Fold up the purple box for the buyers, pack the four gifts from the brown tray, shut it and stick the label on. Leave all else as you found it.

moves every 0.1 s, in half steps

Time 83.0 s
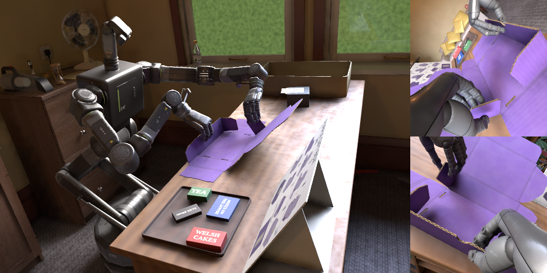C526 R484653571515596521589496454000t516533623i520545623m506546622r488546620l472549610e407643519 L537648588514594470558517580023t515472624i521434625m504433625r488432622l473430609e488614667

L499498502
hold
L498496501
hold
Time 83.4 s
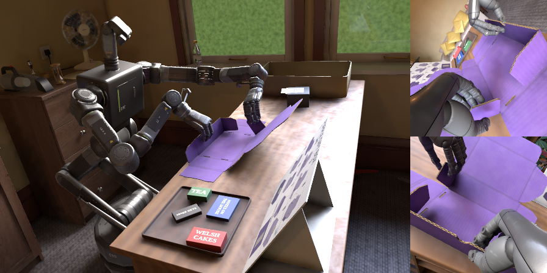C526 R484653571515596521589496454000t516533623i520545623m506546622r488546620l472549610e407643519 L537648588514594470558517580026t515474624i521433625m504432625r488432622l473430609e488614667

hold
hold
L497498497505494497500t500494500i500505500m500504500r500505500l500505500
L493498494510490494500
L490496491512488493500i500506500m500504500r500505500l500505500
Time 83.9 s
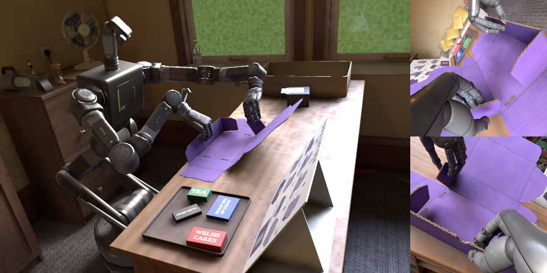C526 R484653571515596521589496454000t516533623i520545624m506546622r488546620l472549610e407643519 L537648588517595474555513582019t515470624i521437626m504435625r488436622l472433609e488614669

L490496491510490492500t500495500i500506500m500504500r500505500l500505500
L492496490510488494500t500496500i500506500m500504500r500505500l500505500
L492496492510488494500t500496500i500506500m500504500r500505500l500505500
L492496490510488494500t500495500i500506500m500504500r500505500l500505500
